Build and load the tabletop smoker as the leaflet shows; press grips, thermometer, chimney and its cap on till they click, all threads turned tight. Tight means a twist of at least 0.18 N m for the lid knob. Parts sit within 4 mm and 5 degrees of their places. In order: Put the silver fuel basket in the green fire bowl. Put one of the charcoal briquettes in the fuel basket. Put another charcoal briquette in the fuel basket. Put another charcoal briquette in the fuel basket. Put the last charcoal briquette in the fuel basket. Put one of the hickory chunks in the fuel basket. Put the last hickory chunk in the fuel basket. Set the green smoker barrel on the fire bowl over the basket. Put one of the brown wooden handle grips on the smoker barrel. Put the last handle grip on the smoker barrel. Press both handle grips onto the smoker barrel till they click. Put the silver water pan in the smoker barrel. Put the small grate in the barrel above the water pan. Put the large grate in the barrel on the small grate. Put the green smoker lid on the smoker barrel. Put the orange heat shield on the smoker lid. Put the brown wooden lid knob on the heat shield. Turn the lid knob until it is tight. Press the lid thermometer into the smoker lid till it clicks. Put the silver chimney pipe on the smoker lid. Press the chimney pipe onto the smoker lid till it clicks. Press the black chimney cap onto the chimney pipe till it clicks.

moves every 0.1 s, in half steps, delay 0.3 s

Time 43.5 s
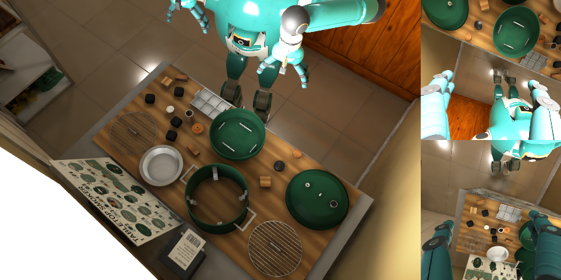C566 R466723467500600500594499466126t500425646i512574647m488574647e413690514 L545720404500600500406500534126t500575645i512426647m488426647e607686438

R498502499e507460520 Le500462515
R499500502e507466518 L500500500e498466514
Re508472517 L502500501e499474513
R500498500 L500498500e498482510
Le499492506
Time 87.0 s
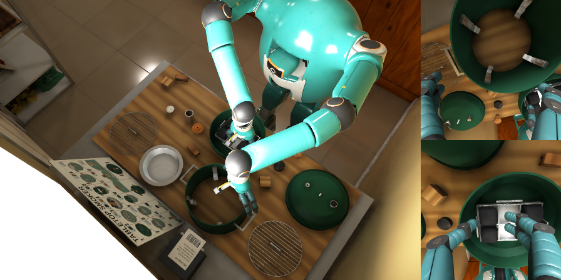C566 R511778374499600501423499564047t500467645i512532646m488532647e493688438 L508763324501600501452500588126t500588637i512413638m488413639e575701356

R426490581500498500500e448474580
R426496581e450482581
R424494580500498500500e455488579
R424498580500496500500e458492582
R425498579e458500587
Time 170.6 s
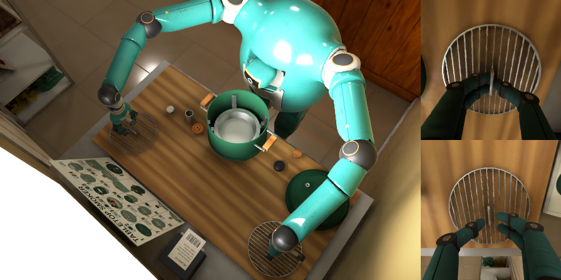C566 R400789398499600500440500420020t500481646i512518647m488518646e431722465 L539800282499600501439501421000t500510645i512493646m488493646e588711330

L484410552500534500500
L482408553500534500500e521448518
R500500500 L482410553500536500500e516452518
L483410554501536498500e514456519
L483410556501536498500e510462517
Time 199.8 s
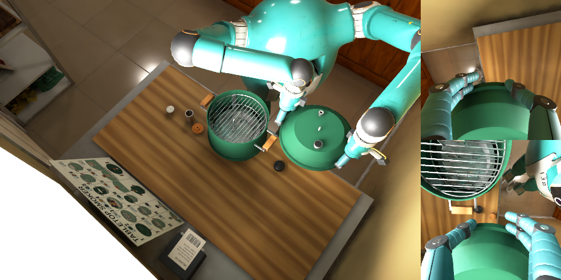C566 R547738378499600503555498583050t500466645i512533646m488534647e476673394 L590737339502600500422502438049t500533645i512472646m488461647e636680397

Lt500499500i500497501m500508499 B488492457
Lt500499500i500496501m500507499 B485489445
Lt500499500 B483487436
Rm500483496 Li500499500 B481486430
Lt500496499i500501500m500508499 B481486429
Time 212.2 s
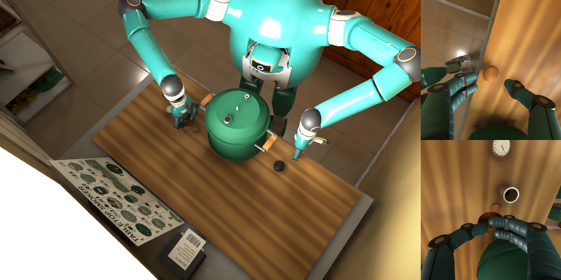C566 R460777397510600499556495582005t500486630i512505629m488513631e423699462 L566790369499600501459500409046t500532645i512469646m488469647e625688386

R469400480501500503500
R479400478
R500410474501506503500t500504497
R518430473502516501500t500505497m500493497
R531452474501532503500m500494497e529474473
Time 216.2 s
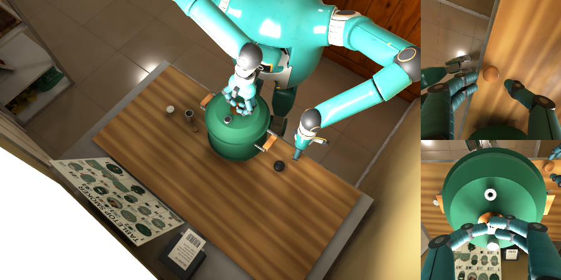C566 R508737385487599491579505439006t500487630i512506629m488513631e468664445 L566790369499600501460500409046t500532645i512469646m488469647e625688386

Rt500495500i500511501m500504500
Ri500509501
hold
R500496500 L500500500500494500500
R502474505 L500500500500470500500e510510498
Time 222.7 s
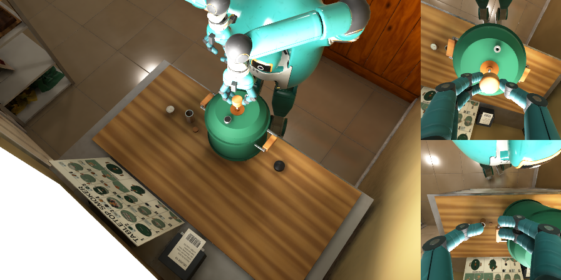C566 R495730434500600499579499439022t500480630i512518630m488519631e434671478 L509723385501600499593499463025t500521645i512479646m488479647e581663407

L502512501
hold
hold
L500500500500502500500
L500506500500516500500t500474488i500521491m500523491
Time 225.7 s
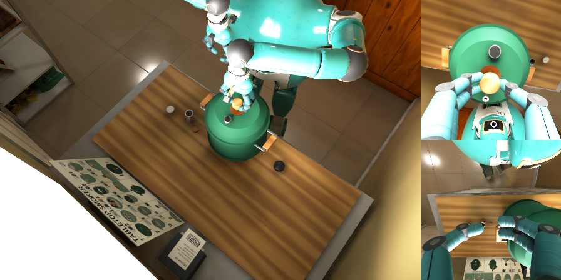C566 R495730434500600499579499439022t500480630i512518630m488519631e434671478 L508729386498600499418499557024t500521645i512480646m488479646e583686386

L504512502499588497500
L503512499499590497500
L503510499499590497500
L503512499499590497500
L503512497499590497500
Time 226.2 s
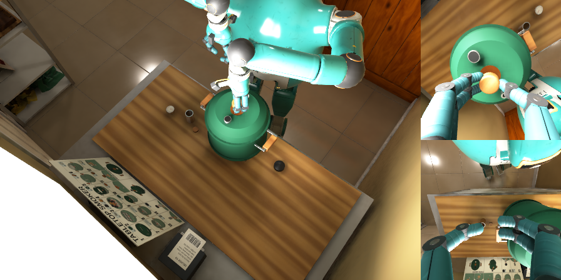C566 R495730434500600499579499439022t500480630i512518630m488519631e434671478 L508729387498600499486501599024t500520644i512479646m488479646e583691384

L503512497496590498500
L502512496496590498500
L502510496499590497500
L500512496499588497500
L500512496499572497500
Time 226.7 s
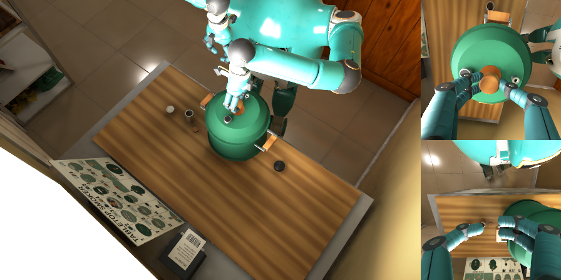C566 R495730434500600499579499439022t500480630i512518630m488519631e434671478 L509729387498600499563503577024t500520644i512479646m488479646e582695382

L500512496499538497500
hold
hold
L499504497t500473487i500522491m500523491
L499508497t500489496i500509497m500509497e504492502
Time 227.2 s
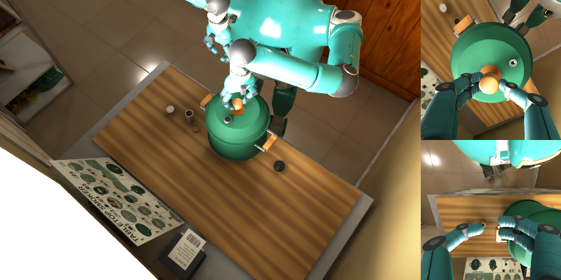C566 R495730434500600499579499439022t500480630i512518630m488519631e434671478 L509729387498600499597502523024t500520644i512479646m488479646e581698381

L499506497502502496500t500501500i500499500m500499500e499484506
L499502497502494494500t500502500i500498500m500498500e495478511
L497502497502456496500t500503500i500497500m500497500e502464516
L499502497501418498500t500503500i500497500m500496500
L500500500500400500500t500506500i500493500m500494500
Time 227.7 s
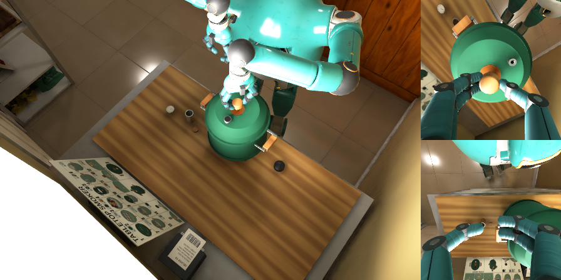C566 R495730434500600498579499439022t500480630i512518630m488519631e434671478 L509729387499600500598501522028t500522644i512478646m488477646e581696382

L500500500499396502500t500507500
L500500500499394502500t500505501e507476509
L500502500500394500500m500498500
L500500500500394500500
L500500500499394502500
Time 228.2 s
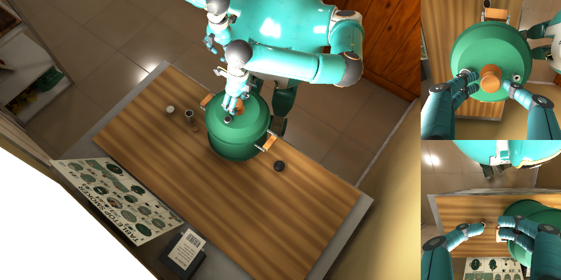C566 R495730434500600499579499439022t500480630i512518630m488519631e434671478 L509729386501600500552500585041t500530645i512471646m488471646e582690385

L500500500499396502500e506478511
L500502500500396500500
L500500500500394500500
L500502500499394502500
L500500500499396502500e506474516
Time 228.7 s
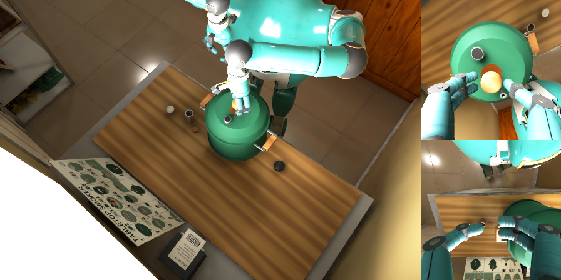C566 R495730434500600499579499439022t500480630i512518630m488519631e434671478 L509729386501600500458500591044t500531646i512470646m488470646e583684388

L500500500500396500500
L500500500500394500500
L500500500499394502500
L500500500500396500500
L500500500500396500500
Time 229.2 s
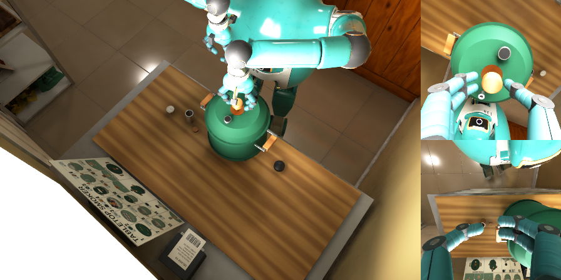C566 R495730434500600499579499439022t500480630i512518630m488519631e434671478 L509729386501600500401501515044t500531646i512470646m488470646e583678392

L500502500500396500500
L500502500500396500500
L500500500500394500500
L500500500497394501500
L500500500498396499500e496472524
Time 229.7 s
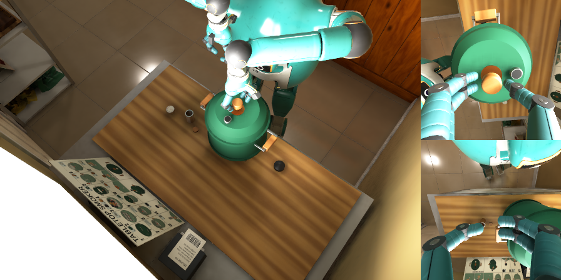C566 R495730434500600499579499439022t500480630i512518630m488519631e434671478 L509730386501600500432501427044t500531646i512470646m488470646e583673396

L500500500500396500500
L500500500499394502500
L500500500499394502500t500496500i500503500m500504500
L500500500500396500500t500495500i500504500m500505500e487478531
L500500500500396500500t500495500
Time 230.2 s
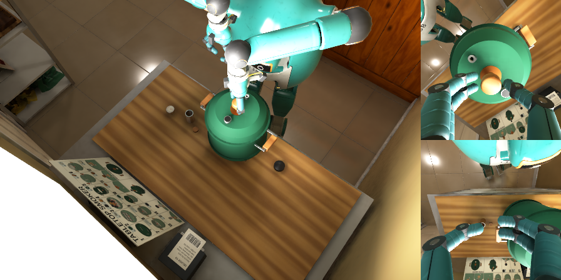C566 R495730434500600499579499439022t500480630i512518630m488519631e434671478 L509729386501600500523500403044t500531646i512470646m488470646e582667402

L500500500500396500500t500495500i500504500m500505500
L500502500500402500500t500495500i500504500m500505500
L501500498500438500500t500495500i500504500
L500500500500478500500t500499500i500504500m500501500
L500500500t500501500i500504501m500499500
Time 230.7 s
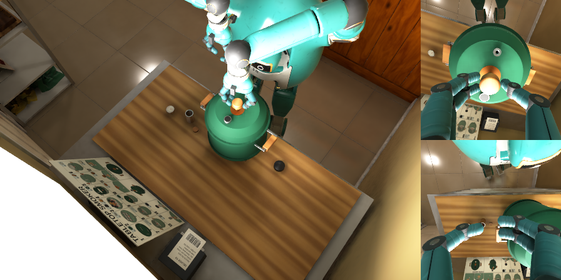C566 R495730434500600499579499439022t500480630i512518630m488519631e434671478 L509730386501600500593499464033t500525646i512474646m488476646e579661410

Lt500493498i500503500m500505499
Lt500478492i500513496m500516495
Lt500472487i500518492m500521492
L500502500500502500500i500519493
L500506500500516500500t500473487i500520492m500522492
L500512500500534500500
L500516500500558500500t500471486i500522491m500524491
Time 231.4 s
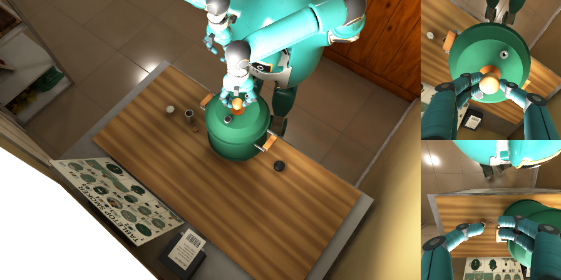C566 R495730434500600499579499439022t500480630i512518630m488519631e434671478 L509729386501600500598499482026t500521645i512478646m488478646e578660412

L501516498501578498500t500468483i500524490m500527489
L499514497501588498500t500466481i500527489m500529488
L499512497501592498500
L499512497501592498500
L499510497501592498500
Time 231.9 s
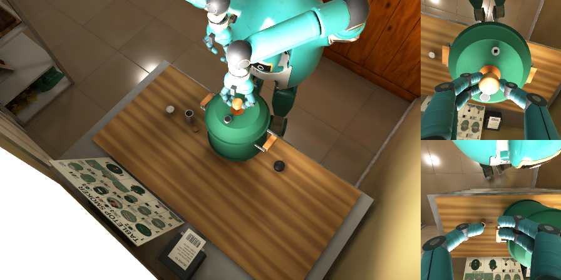C566 R495730434500600499579499439022t500480630i512518630m488519631e434671478 L509730386500600500584500445025t500520645i512479646m488478646e580662408

L499510497501592498500
L498510499499592497500
L498510499499590497500
L499510497501590498500
L499512497501592498500
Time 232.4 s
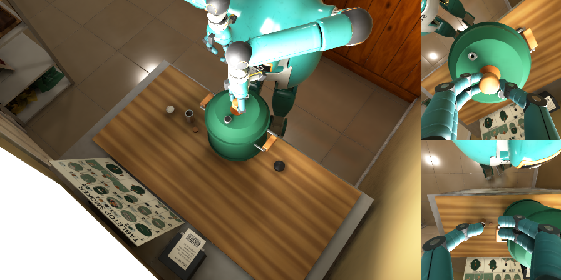C566 R495730434500600499579499439022t500480630i512518630m488519631e434671477 L509730386500600500515500401024t500520645i512479646m488478646e582668401

L499512497499592497500
L499510497499592497500
L499512497501592498500
L499512497500590500500
L499510497500590500500
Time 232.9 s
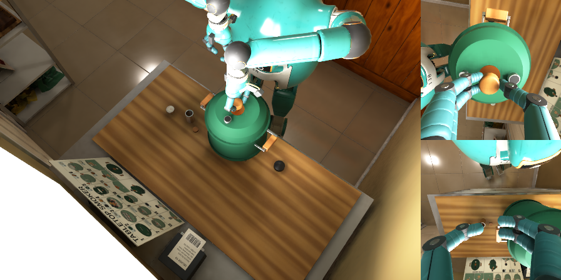C566 R495730434500600499579499439022t500480630i512518630m488519631e434671478 L508730386501600500437500423024t500520644i512479646m488478646e583674395

L499512497501592498500
L499512497501592498500
L499510497500590500500
L499512497500590500500
L499512497498592499500
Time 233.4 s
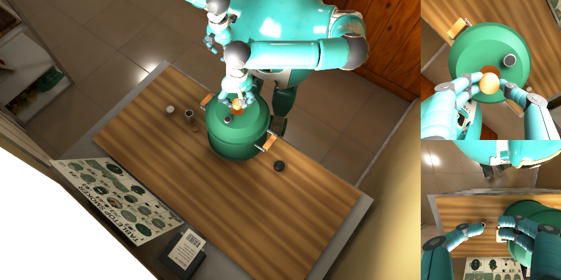C566 R495730434500600499579499439022t500480630i512518630m488519631e434671478 L508730386501600500400501496024t500520644i512479646m488478646e582680391

L499512497501592498500
L499512497501592498500
L499512497501590498500
L499512497501590498500
L499512497500592500500
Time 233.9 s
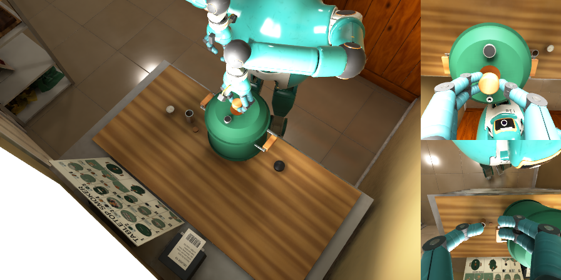C566 R495730434500600499579499439022t500480630i512518630m488519631e434671478 L508730387501600500430501571024t500520644i512479646m488478646e582685387

L499512497500592500500
L499510497501592498500
L499512497501592498500
L499512497501590498500
L499512497501590498500
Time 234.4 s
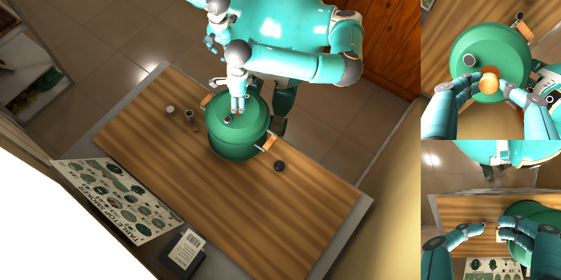C566 R495730434500600499579499439022t500480630i512518630m488519631e434671478 L508730387500600500506500600024t500520644i512479646m488478646e581690385

L499512497501592498500
L499512497501592498500
L497510497501574498500
L496510498501540498500t500467482i500528488
hold
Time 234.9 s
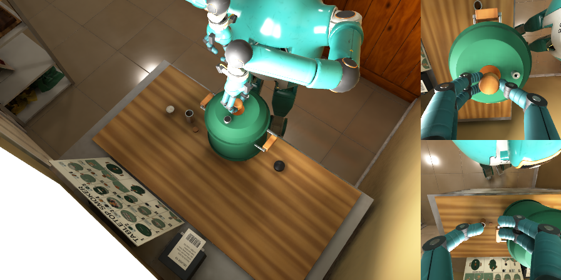C566 R495730434500600499579499439022t500480630i512518630m488519631e434671478 L509730387501600500578500562024t500520644i512479646m488478646e580695383

hold
L498504499t500473487i500523491m500524491
L496506498t500489496i500509497m500509497e503490503
L496504498t500501500i500499500m500499500e505486504
L496500500500494500500t500501500i500498500m500498500e502486505
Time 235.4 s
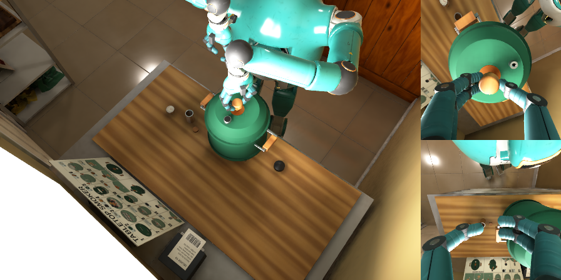C566 R495730434500600499579499439022t500480630i512518630m488519631e434671478 L509730387501600500595499533024t500520645i512479646m488478646e580696383

L497498501502454501500t500502500i500497500m500497500e508468512
L498500499502412501500t500502500i500496500m500496500
L498500499499394502500t500507500i500493500m500493500e509468515
L500502500499390502500t500508500m500495500
L500500500500390500500
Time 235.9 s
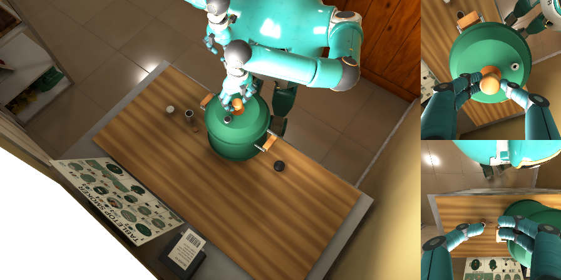C566 R495730434500600499579499439022t500480630i512518630m488519631e434671477 L509730387501600500589499545030t500524645i512477646m488476646e581692384

L501502498500390500500t500502500
L501500498500388500500e505476513
L500500500499388502500
L500500500499390502500
L500502500500390500500
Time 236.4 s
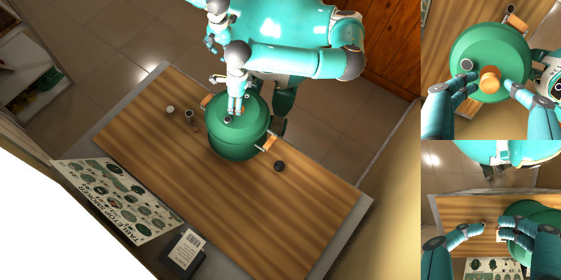C566 R495730434500600499579499439022t500480630i512518630m488519631e434671478 L509730387501600500509500600044t500532645i512470646m488470646e582685387

L500502500500388500500e502476516
L500500500500390500500
L500500500500390500500
L500498500499390502500
L500502500499390502500
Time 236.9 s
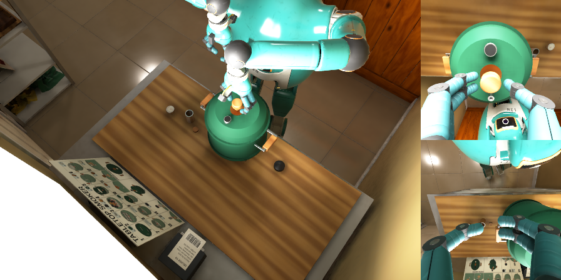C566 R495730434500600499579499439022t500480630i512518630m488519631e434671478 L509730386501600500419501558044t500531645i512470646m488470646e583679391

L500502500500388500500
L500500500500388500500
L500500500500390500500
L499500502500390500500e496474524
L500500500500390500500
